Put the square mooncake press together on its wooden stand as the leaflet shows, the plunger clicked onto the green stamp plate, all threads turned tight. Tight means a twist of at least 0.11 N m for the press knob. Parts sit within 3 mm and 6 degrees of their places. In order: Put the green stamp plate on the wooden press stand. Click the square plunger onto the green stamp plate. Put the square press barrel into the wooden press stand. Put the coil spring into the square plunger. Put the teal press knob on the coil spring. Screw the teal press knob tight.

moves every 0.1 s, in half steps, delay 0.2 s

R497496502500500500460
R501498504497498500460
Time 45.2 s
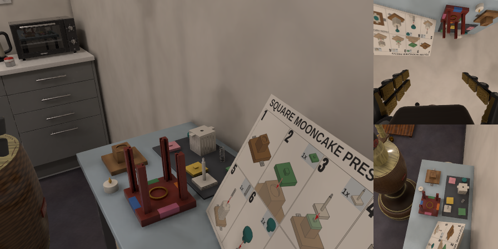C525 R433539350581516556442505581132e361447374

R506500511493494500460
R516502521487488500500
R526502531480480500500
R536504541470472500460
R543506550463466498460
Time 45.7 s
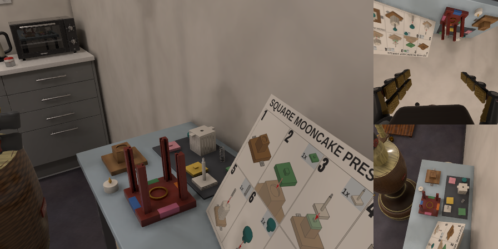C525 R435540353577520561437510577124e363446375

R547508555459462496460
R549508555456458495467
R548506554458458494500
R548506554458458491500
R547506552459458489500
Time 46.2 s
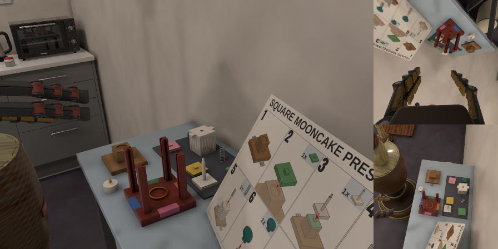C525 R449543366554543572416534542079e371444383

R547502552460456487500
R546500551462456486500
R547500549462456483500
R547500549462456483500
R550498550464456482500
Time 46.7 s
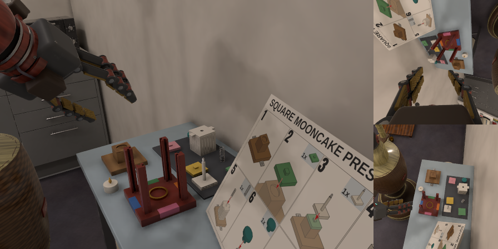C525 R462545380530565570414550490070e379442392

R550498550466456481500
R550496550467454480500
R550494550469454479500
R551492551467454477500
R551490551469454476500
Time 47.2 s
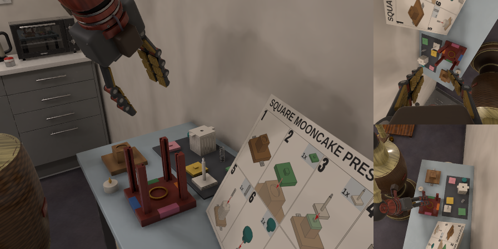C525 R477546393515582555438551440070e385441401

R553488553469454476500
R554488555471454475500
R553486557473454475500
R553484557473454475500
R553482560472452473500
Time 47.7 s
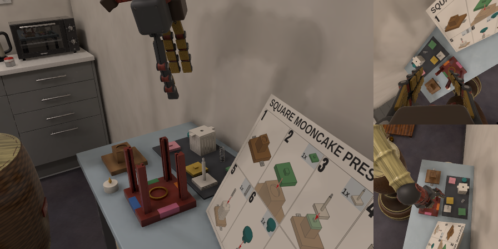C525 R494544408514593534487535407070e389441411

R553480563474454472500
R550478563475454474500
R544480555479460476500
R535484546483466480500
R525486533488476484500
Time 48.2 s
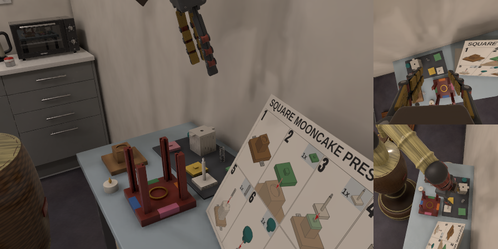C525 R507540423523595520530512406070e391441418

R517488522492484489500
R507494510
R501496504500498497500
hold
hold
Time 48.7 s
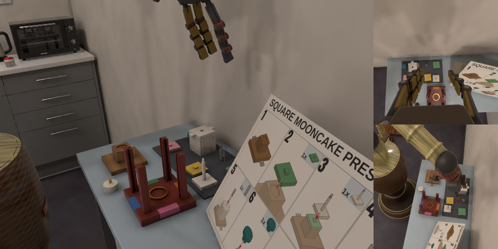C525 R513538430530594516546500411070e391441421

R497496500500500500500
hold
R497498500
R497504500e510508500
R497514500e510518500
R497524500e510530500
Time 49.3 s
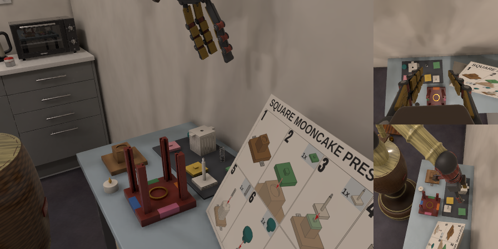C525 R513538430530594516546500411070e391441421

R497534500e510538500
R497542500e513542500
R497542500e513542500
R499534498e510540500
R497532500e508540501
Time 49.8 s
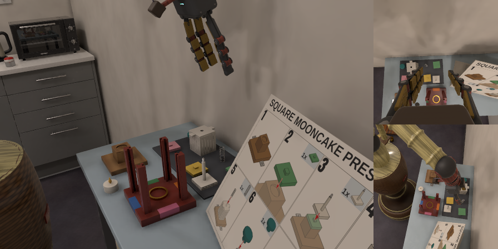C525 R513546430530594516546500411070e392448421

R497532500e508540501
R497532500e508540501
R497530500e508540501
R497536500e510540500
R497534500e510540500
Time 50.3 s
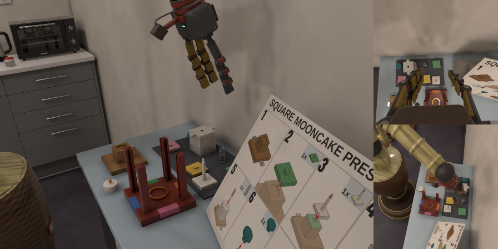C525 R513556430530594516546500411070e392458421

R497532500e510540500
R497532500e508540501
R497532500e510540500
R497532500e510540500
R499532498e510540500
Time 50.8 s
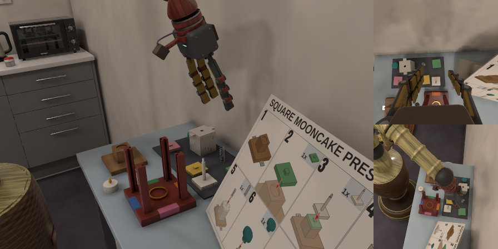C525 R513566430530594516546500411070e392468421

R499532498e508540501
R497534500e508540501
R497532500e508540501
R497534500e508540501
R497532500e508540501
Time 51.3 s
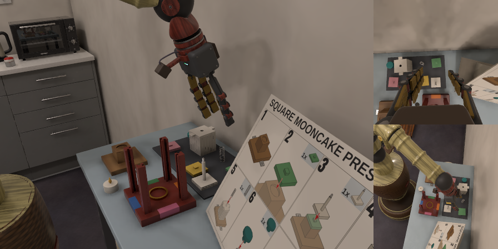C525 R513576429530594516546500411070e392478421

R497534500e508540501
R498532501e508540501
R498530501e508540501
R497524500e506538501
R497514500e506530501
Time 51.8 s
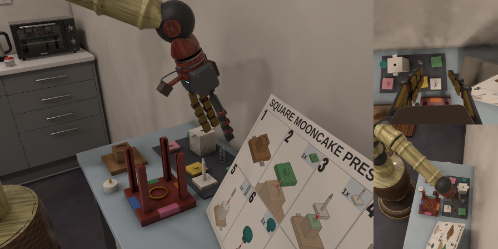C525 R513586430530594516546500411070e392488421

hold
hold
hold
hold
hold
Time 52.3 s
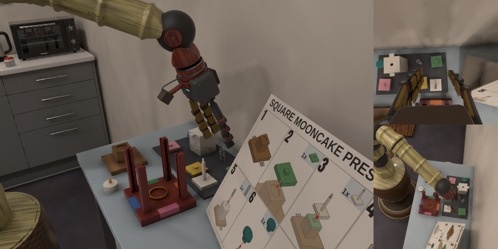C525 R513589430530594516546500411070e392493421

R506510501500498500500
R515526506500496500500
R530550513498494501500
R540566517498492501500
R540570517500494503500
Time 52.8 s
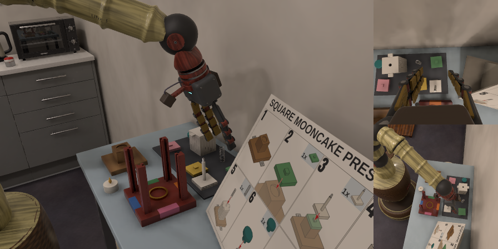C525 R514592430530594516548500412070e394494421

R534564515498496501500
R523552510
R510540507
R504524505
R502514503
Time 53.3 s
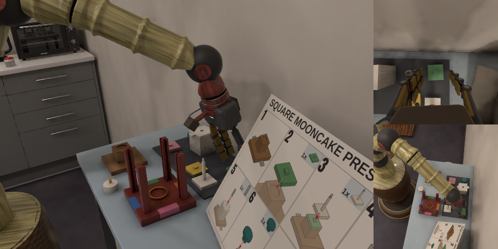C525 R524610434527595516552500415070e409502422

R501504502
R500500500
hold
hold
hold
R497496500
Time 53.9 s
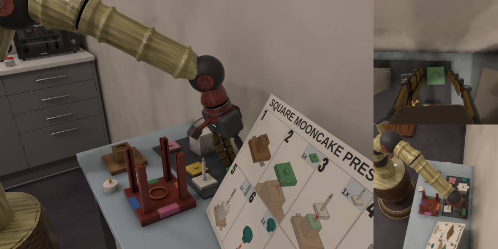C525 R526615435527595516552500414070e411504423

R497494500
R497492500
R497494500
hold
R497498500
R497498500500498500473
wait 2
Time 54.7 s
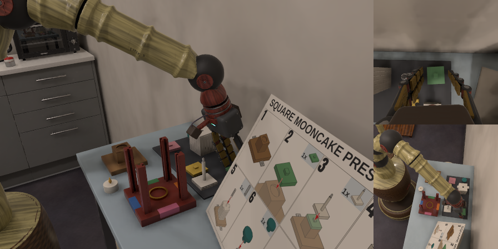C525 R525614435527595516552500415070e411504423

hold
hold
hold
hold
hold
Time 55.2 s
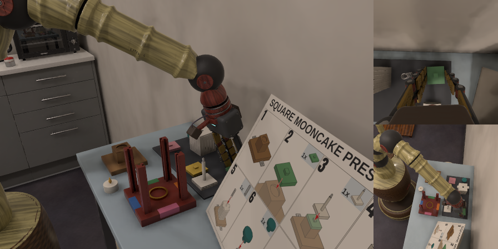C525 R525614435527595516553500415049e411504423

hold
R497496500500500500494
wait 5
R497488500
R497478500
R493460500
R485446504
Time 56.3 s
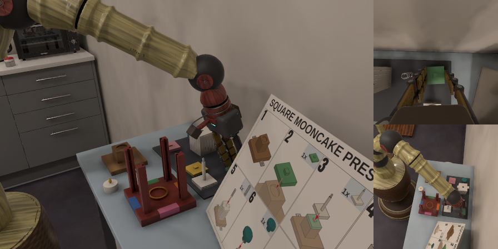C525 R525614435527595516553500415048e411504423

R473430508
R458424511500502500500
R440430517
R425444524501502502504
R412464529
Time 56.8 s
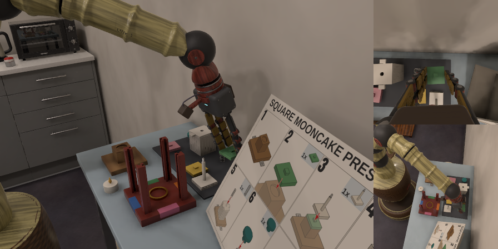C525 R520599436528595516552499415049e401498423

R401482532500502503500
R394492532500504503504
R393496534
R393498534501502502500
R391498532501502502500
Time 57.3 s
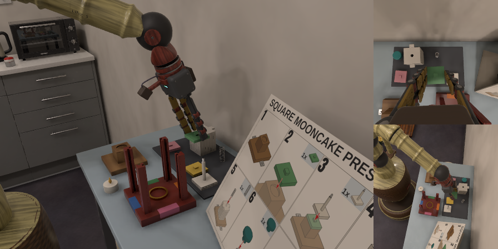C525 R496591444528595515550499413048e379489425

R393500531
R394502532500502503500
R394508532
R396514531501502502500
R406516528502502503500
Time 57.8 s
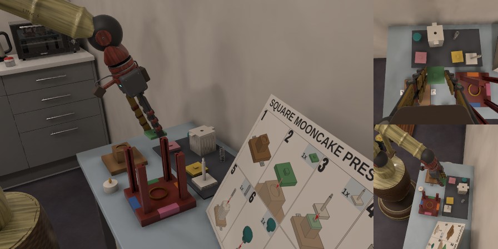C525 R468591454529595515548499412048e353486423

R421516522502502503500
R444512515
R464508509
R482504503
R494500499
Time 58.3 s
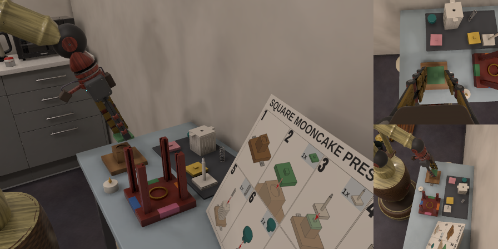C525 R445596461529595514546500411048e336487417

hold
R499496498
hold
R499500498
R498504497
R499512496
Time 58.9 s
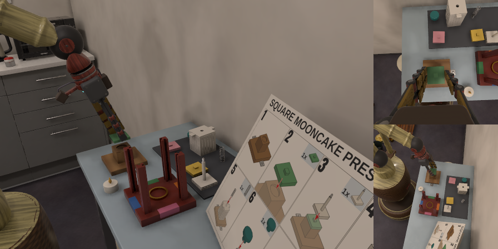C525 R443596462528595515546500411048e336487417

R499516496
R499518496
R499516496
R499512496
R499508498
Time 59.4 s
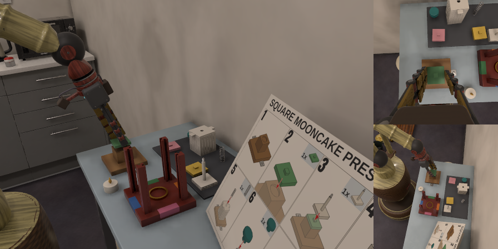C525 R443601461528595515546500411048e337487417

R499504498
R498502497
hold
hold
hold
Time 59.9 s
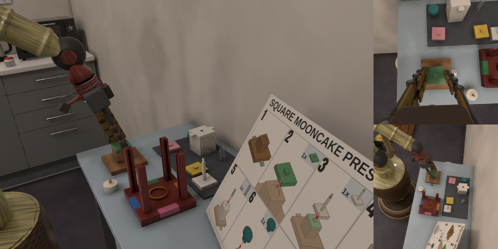C525 R444603461528595515546500411048e339487418

hold
hold
hold
R500498497
hold
hold
hold
R498498497500500500515
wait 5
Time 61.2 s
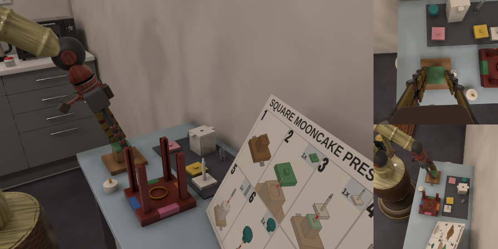C525 R444603461528595515546500411048e339487418

hold
hold
R499494498
R498486497
R494472495500504500500
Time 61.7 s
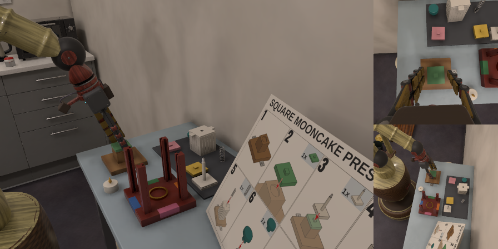C525 R443603461528595515546500411063e339487418

R492456493499510498500
R494436495500516497500
R495422496500524497500
R499416496499530496500
R507416492498532497500
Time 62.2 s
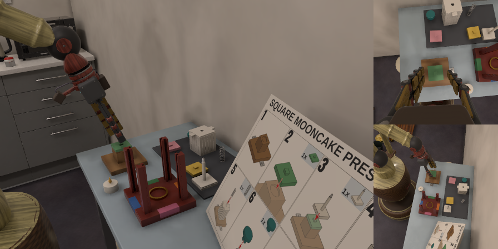C525 R442594460530595512540499408063e333488415

R520428487499534498500
R537446479499536496500
R554466472499536496500
R568482464499536496500
R577494459499536496500
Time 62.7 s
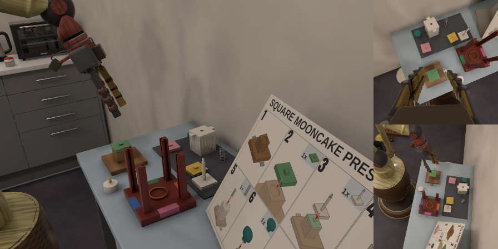C525 R447575458536593501510498401063e330487413

R579498458498536494500
R580498457498536494500
R580496457498536494500
R580496457498536494500
R580498457497536492500
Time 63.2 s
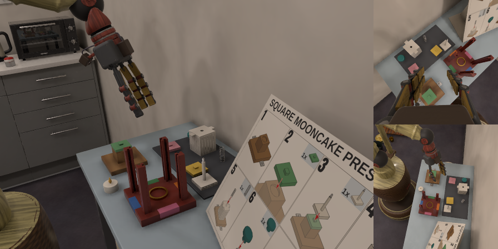C525 R469573447537592487473497404063e350485422

R580498457497534492500
R579500458498534494500
R569510462498536494500
R557524469498536494500
R537544477498534494500
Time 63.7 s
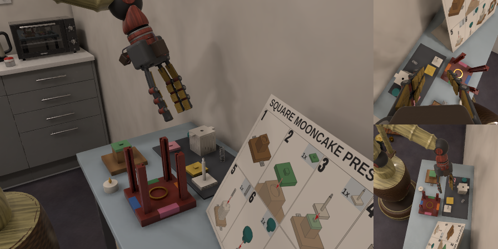C525 R489573437534591475446497416063e367486427

R518564487498534494500
R505574494498532494500
R500570497498530494500
R496556498498524497500
R496538498499514498500
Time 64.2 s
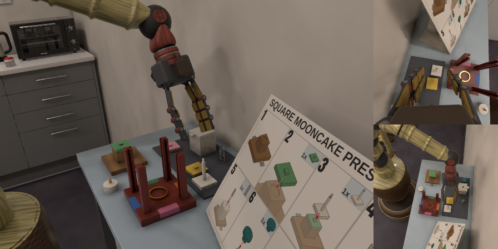C525 R498589432527588462420499440063e385492432

R497520500500508497500
hold
R498498497500500500500
hold
hold
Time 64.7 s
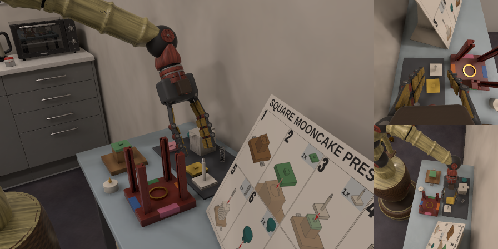C525 R498597432525588458414500449063e389494433

R502502496500500500473
R502510493
R505522486
R507530482
R507534480
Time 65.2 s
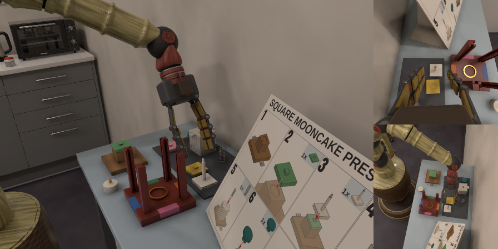C525 R499598431524588458414500449063e390494433

R507532480
R507528482
R506522488
R503516490
R501510492
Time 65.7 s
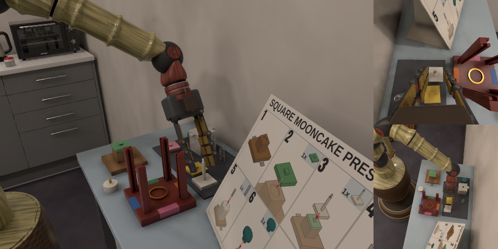C525 R501607427524588458414499449038e394497433

hold
hold
hold
hold
R499498498501500502464
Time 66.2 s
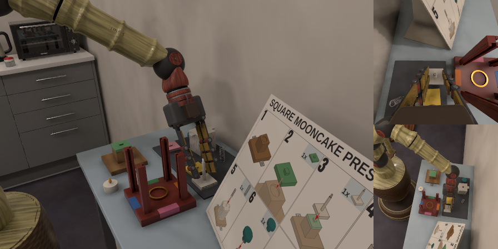C525 R502610425524588458414500449036e396498433

hold
hold
hold
hold
hold
hold
